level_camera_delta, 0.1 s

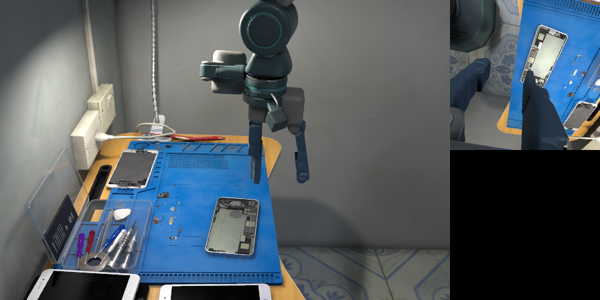R 62 427 711, -1 100 0, -99 -1 11, 59. Camera 527, 0 47 88, 100 -1 0

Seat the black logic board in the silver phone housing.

R523465500500500499500
